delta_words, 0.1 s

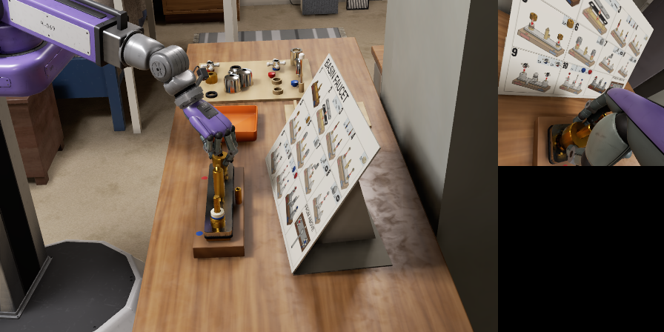R -93 740 1231, 0 100 1, 80 1 -60, 29, tips 14 25 122, 24 68 123, 7 70 123, -8 28 68, -16 30 59. Camera 824, -2 53 85, 100 4 0

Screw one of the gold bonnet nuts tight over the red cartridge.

R right 1 away 1 cw 13 close 15t505534485i498484496m498482494r500500498l500501500
